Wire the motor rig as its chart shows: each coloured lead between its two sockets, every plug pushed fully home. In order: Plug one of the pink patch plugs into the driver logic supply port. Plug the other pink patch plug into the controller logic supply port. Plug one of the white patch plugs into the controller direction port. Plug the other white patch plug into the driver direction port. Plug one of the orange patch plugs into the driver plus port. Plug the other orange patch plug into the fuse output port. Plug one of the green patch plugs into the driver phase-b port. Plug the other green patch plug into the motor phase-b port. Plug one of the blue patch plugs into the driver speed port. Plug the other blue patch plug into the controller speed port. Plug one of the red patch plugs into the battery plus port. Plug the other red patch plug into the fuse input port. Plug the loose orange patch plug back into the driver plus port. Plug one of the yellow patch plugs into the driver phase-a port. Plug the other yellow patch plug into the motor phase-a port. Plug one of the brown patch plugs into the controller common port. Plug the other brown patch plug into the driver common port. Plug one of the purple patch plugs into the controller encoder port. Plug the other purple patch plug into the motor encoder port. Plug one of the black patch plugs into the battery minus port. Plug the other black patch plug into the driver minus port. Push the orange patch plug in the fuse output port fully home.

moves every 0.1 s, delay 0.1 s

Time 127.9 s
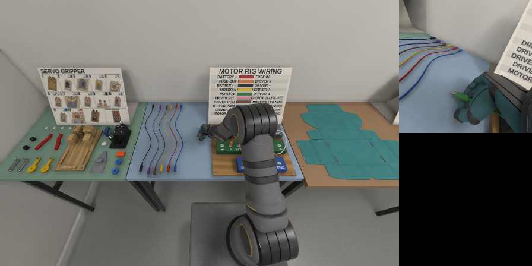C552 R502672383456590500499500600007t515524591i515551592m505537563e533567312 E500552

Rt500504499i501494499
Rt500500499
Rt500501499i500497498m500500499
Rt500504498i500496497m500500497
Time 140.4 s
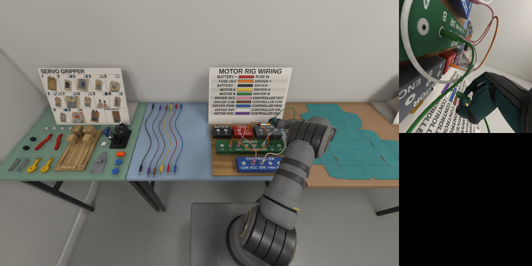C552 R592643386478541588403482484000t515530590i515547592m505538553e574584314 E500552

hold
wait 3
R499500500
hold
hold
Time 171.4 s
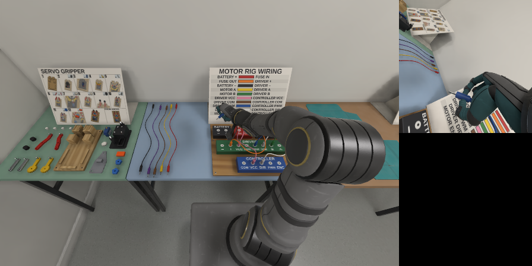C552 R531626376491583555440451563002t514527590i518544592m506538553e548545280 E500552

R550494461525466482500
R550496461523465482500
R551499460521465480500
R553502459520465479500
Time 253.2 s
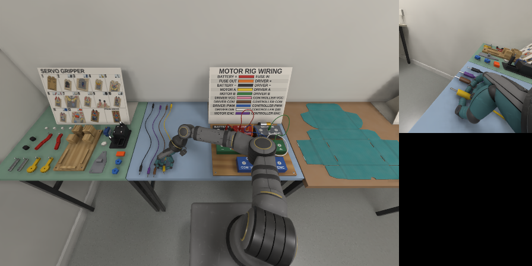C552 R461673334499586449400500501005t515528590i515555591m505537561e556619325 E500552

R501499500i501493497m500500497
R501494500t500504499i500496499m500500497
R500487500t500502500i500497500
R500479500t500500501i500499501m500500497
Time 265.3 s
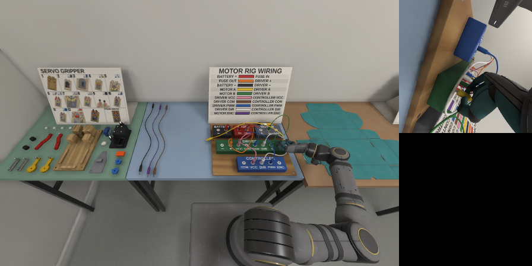C552 R599655363472541587404495472000t514533589i515550591m505538553e605625261 E500552

R500510501480498490500
R500513501485499493500
R500514501
R500513501
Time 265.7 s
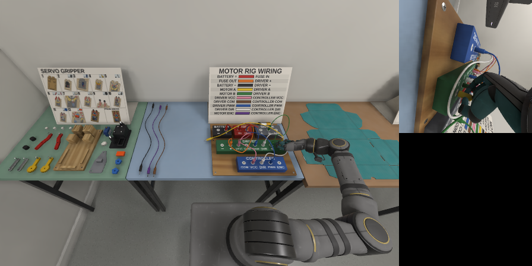C552 R599658363475558578404498471000t512533589i515550591m505538553e606619265 E500552

hold
hold
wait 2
R500505501500498499500t503508496i502491496
R500503501500495499500t501500500i500499500
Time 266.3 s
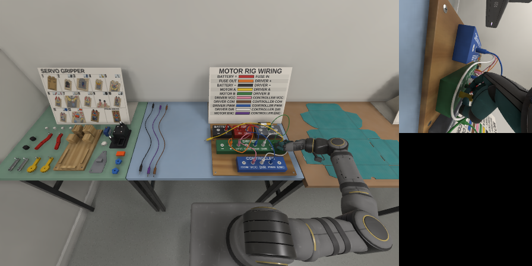C552 R598661361476559577404498472000t511533589i515551591m505538553e604621263 E500552

R500501501500493499500t500499500i500501500
R500499501500494500500t501499500i500501500
R499498501500497500500t501498500i500502500
R499498501500501500500t500498500i499502500
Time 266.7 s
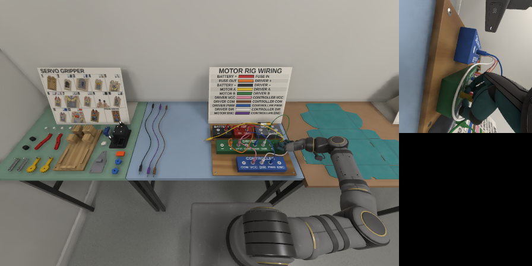C552 R599659362471559575406498465002t511531589i515553591m505538553e606618268 E500552

R499498501500504500500t501493501i499505500m500499504
R500498499500506500500t502491501i499504500m500499506
R501494495t503493501i500502500m500499507
R503487491t502497501m500500506
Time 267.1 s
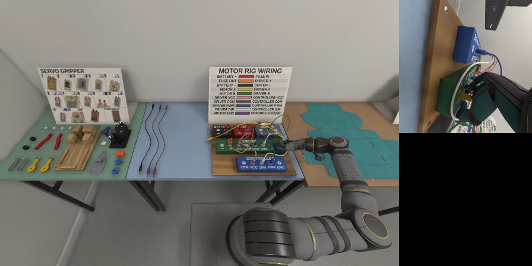C552 R599658362474559576405498469011t513523590i514557591m505536558e606618265 E500552

R505472485500502500500m500500504
R503457483499503501500
R489445488494510503500t501500500e501475473
R470442497488518506500m500500501
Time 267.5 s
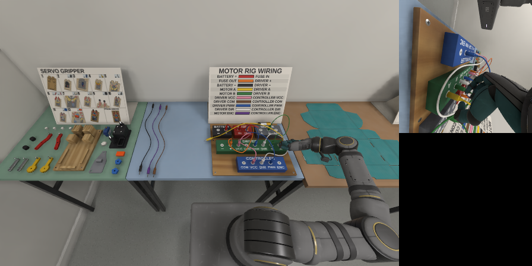C552 R600650358476560577404498472012t514522591i515557591m505536562e607615260 E500552

R449451508482525509500
R434463515479530511500
R426476519477533513500
R424484520476535513500
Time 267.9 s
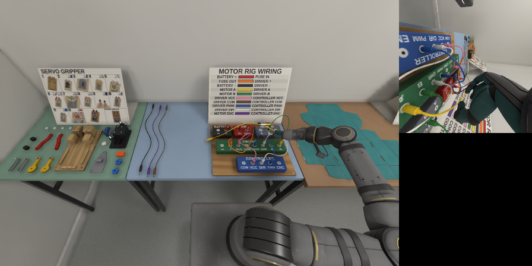C552 R583635361492574567401485504011t514522590i515557591m505536562e606599253 E500552

R425491520476536514500
R427496520476536513500
R429502520477536513500
R431507521476536513500
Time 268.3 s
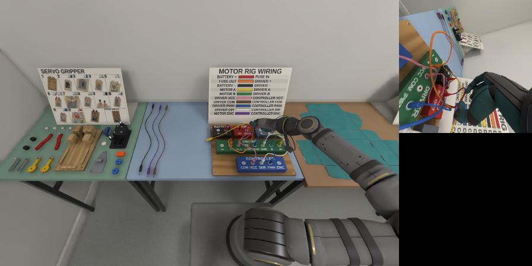C552 R564633365502587549411479541011t514522590i515557591m505536562e602582258 E500552

R431512521476536513500
R432516522477535512500
R436517521479533511500
R441518520481531509500
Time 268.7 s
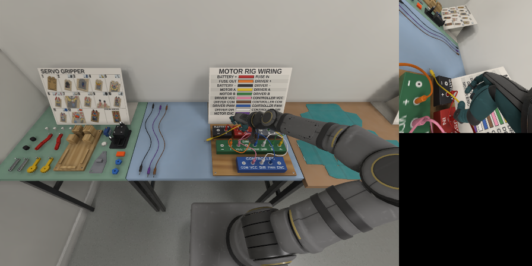C552 R540639371503598519439486578012t514522590i515557591m505536562e577555280 E500552

R446521519483529509500e426485543
R450529517484527508500e434497542
R453538515485526508500e442508542
R462548511487522507500e450515542
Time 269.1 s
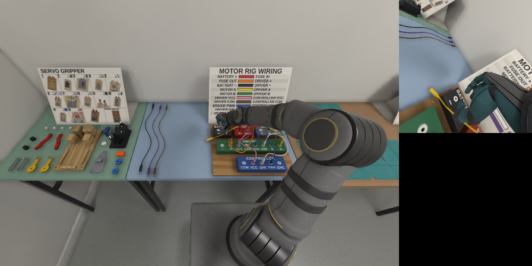C552 R524647375496600500466499594012t514522590i515557591m505536562e556552293 E500552

R473555507489517505500
R484551503493511503500
R492541501
R496526500
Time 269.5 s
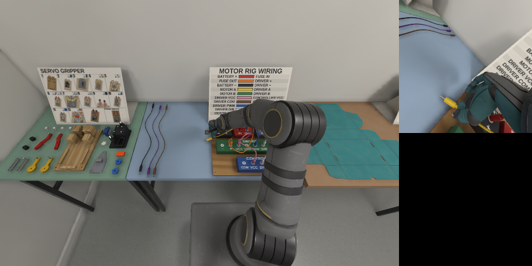C552 R517661376490599491480507598012t514522590i515557591m505536562e547556303 E500552

hold
hold
hold
hold
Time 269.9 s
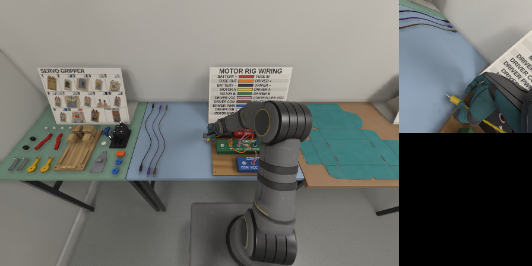C552 R516666376490599491482507598012t514522590i515557591m505536562e544559306 E500552

hold
hold
hold
R501500500m500501501
R502500500
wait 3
R500507496504503496500
R500511493508506492500
R499511493509506492500
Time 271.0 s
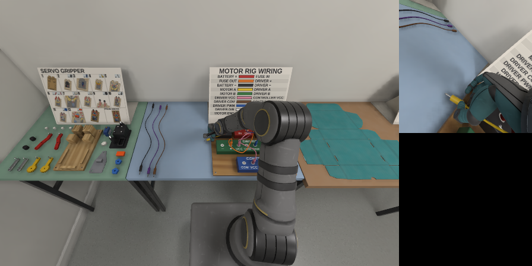C552 R516667376492599493483506598012t514522590i515557591m505537563e539559306 E500552

R500507497m500499500
R501503500
hold
hold
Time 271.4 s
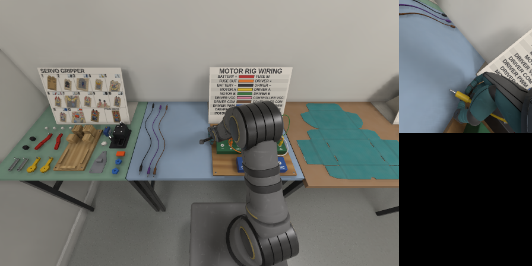C552 R516670375497600500487500599012t514522590i515557591m505536563e530559305 E500552

hold
Rt500503500i500498500
Rt500505500i500496500
Ri500496500
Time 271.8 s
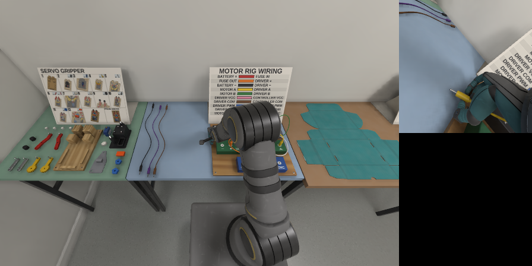C552 R516670375498600500488500599010t515523590i515556591m505536563e529559305 E500552

Ri501496500
Ri501496500
Rt500501500i501496500
Rt500501500i500496500
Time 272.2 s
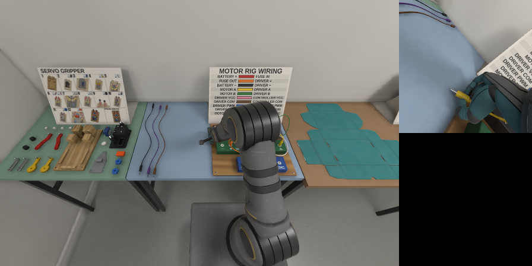C552 R516670375498600500487500599003t515527590i516550591m505536563e529559305 E500552

Rt499500500i500495500
Rt500500499i500499499m500500499
Rt500503498i500497498m500500498
R501499500t501506497i501496497m500500497
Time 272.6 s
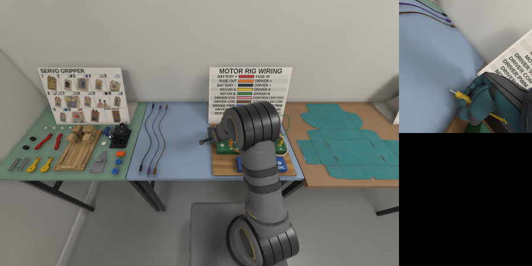C552 R516670375498600500487500599003t514527590i515549591m505536562e529559305 E500552

R500495500
R500490500t501506498i501495498m500500497
R500483500m500500497
R501478500t501504499
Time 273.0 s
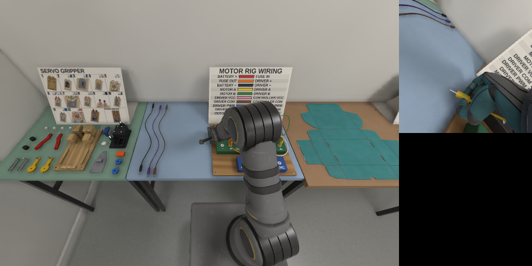C552 R516669375498600500487500599001t515528590i516548591m505536559e529559304 E500552

R501481500t500503499i500497499m500500497
hold
Rm500500497
R501498500
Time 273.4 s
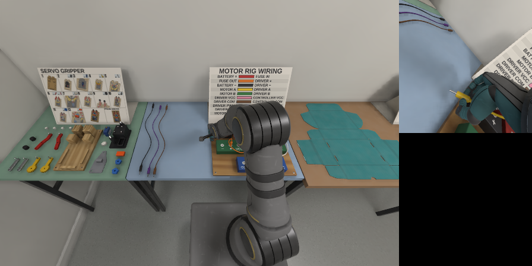C552 R516663375498600500487500599002t514528590i515548591m505536555e531556301 E500552

hold
hold
R500485500t501504498i501496498m500501499
R501469500t501507497i501493496
R503447501504497497500t501508497i501492496
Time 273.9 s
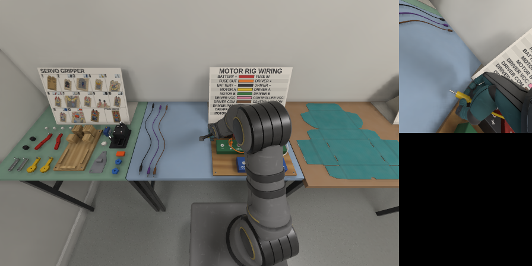C552 R516661375498600500487500599002t515528590i515548591m505537554e532554298 E500552

R507433501509493494500i502492496
R518430502514489490500t501508496
R529434503517486488500t502509496i502491496
R540445505518485486500t502511494i501490494
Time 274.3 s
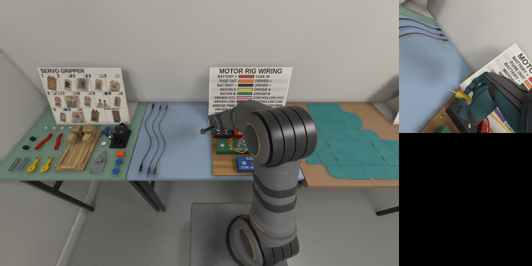C552 R519642375504599510480491598001t514529590i517547591m505537553e536546285 E500552

R546459506517485484500t502513494i501488493
R549470507515485483500t501509496i499492495m500501499
R553477507513485481500t502508497i499493496
R564482509512485476500
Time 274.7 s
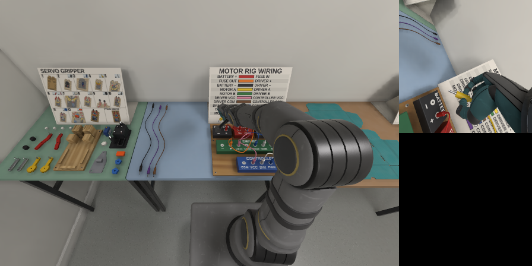C552 R531630378515595527464480591001t514529590i516547591m505538553e542544279 E500552

R575486510512486471500t502509496
R582492512512489465500t502511495i502490495
R586500512511494463500t502513493i502489493
R586510513511498463500t502514492i502487492
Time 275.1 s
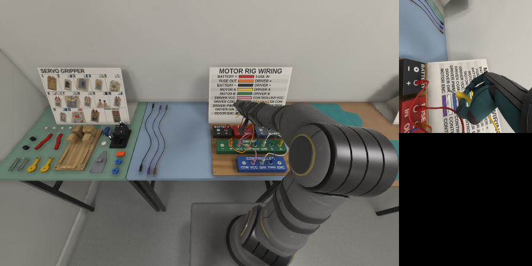C552 R556624382538581545443482580001t515529590i516547591m505538552e547544278 E500552

R582522512510501467500t502516491i503485490
R567537509507502475500t503517490i504484489
R548547506505502484500t503518490
R528546503
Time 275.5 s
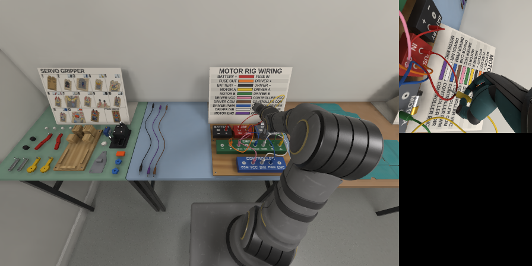C552 R578629385560561552439493579001t515529590i516547591m505538552e551547286 E500552

R513538501501501496500
R505523500t502515492i503486491
R501512500t501511495i502490494
Rt501507496i501493496
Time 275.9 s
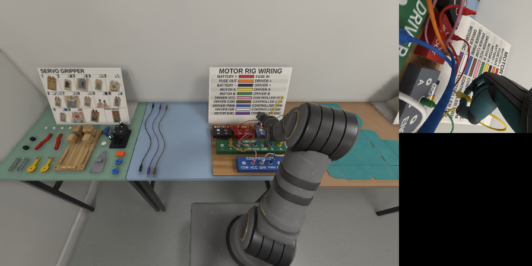C552 R585642386565556552439496579001t515529590i516547591m505538552e554553296 E500552

hold
Rt501509496i501491496
Rt501509496
hold
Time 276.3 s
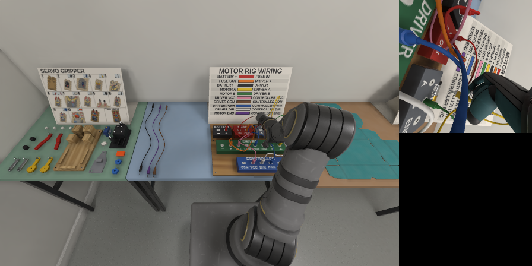C552 R585643386565555552439496580002t515529590i515547591m505538552e555553297 E500552

hold
hold
R500509501501500500500
R500518502
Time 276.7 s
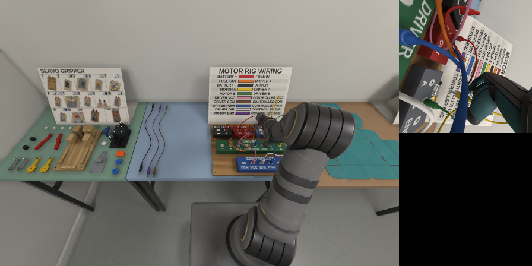C552 R585643386565555552439496579001t514529590i515547592m505538552e555554297 E500552

R500526502
R500527502501500499500
R500522501
R500515500
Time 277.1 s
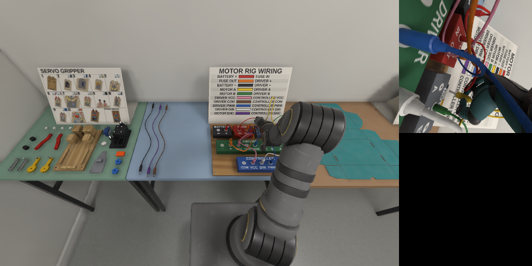C552 R585650387565555553439495579001t514529590i515547592m505538552e556557301 E500552

R500509500
hold
hold
hold
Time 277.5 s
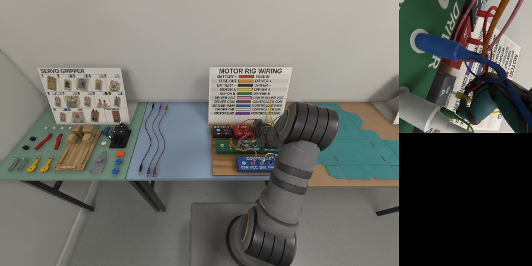C552 R585653387565554553439495579001t514529590i515547592m505538552e556559304 E500552

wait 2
R500500500
R500501500
R499503500
R499505498
R498506497
hold
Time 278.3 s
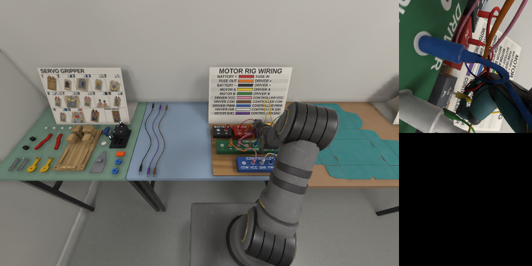C552 R584654386565554553439496579001t514529590i515547592m505538552e556560305 E500552

hold
Rt502511495i502489494
R500501499t502513494i502488493
Rt503515492i503486491
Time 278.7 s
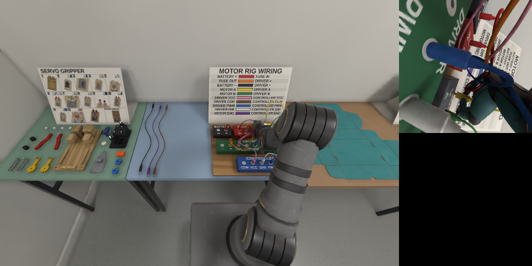C552 R584655386565554553439495579001t514529590i516547592m505538552e556560305 E500552

Rt503516491i502484489
Rt503518490i502483488
Rt503519489i504482488
hold
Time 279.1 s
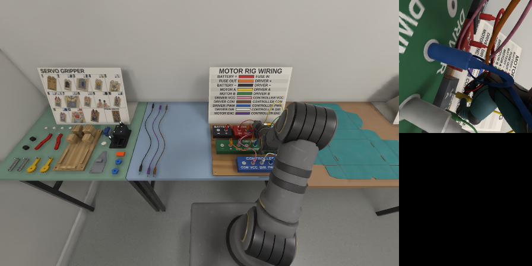C552 R584655386565554553439495579001t514529590i516547592m505538552e556560305 E500552

hold
hold
hold
hold
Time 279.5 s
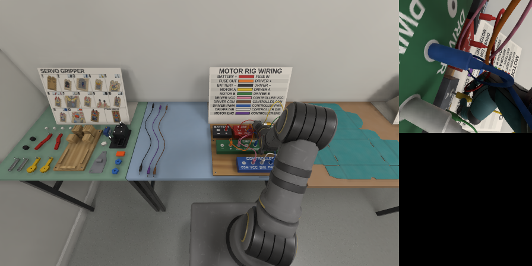C552 R584655386565554553440495579001t514530590i515547592m505538552e556560305 E500552

hold
R500503501496499504500
R500506501491498508500
R501509501487497511500
R501511500486497511500
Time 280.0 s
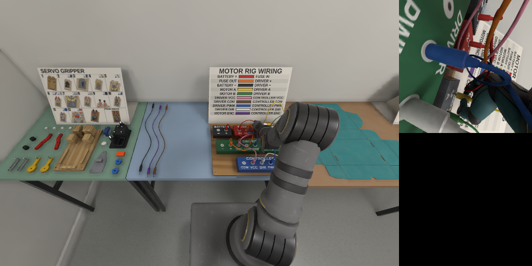C552 R584656386561561550438497579000t512530590i515547592m505538552e558560304 E500552

R501514499489497508500
R501517499
R501516499
R501514499497500501500
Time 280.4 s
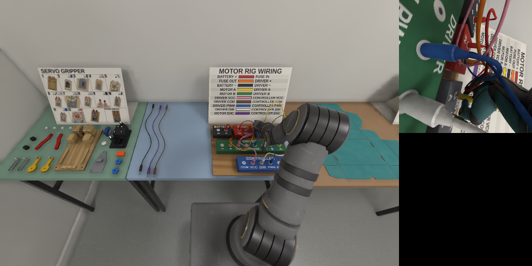C552 R582660385556569546437499578000t509530589i515547592m505538552e559563302 E500552

hold
hold
hold
R501509499498498500500m500499501
R501507499498496500500t507512494i503487491m500498503
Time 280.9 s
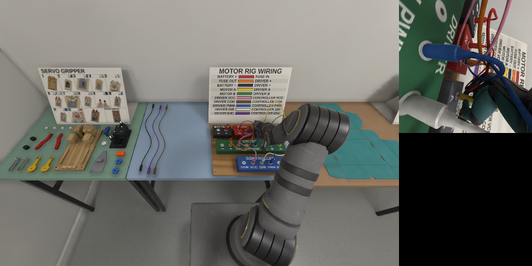C552 R582661385555570546437499578000t509530589i515547592m505539552e559563302 E500552

R501505499498494500500t506502499i501498497m500497505
R501504499498494500500t504495501i499506499m500499507
R501503500499497500500t504494502i499507500m500500509
R501501501500501500500t504495501i499508500m500501509
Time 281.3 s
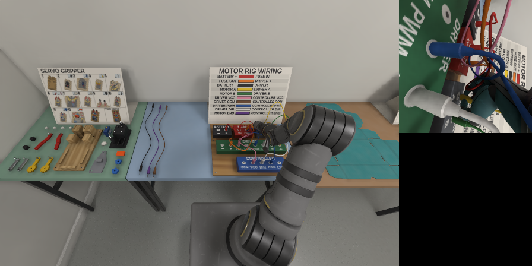C552 R583659385552570548432500574005t513526590i515551591m506536556e563560302 E500552

R501495502500504500500i499504501m500501508
R502491503500506500500t501499500i500501500m499501508
R502491504m499501506
Ri500499500m499501505
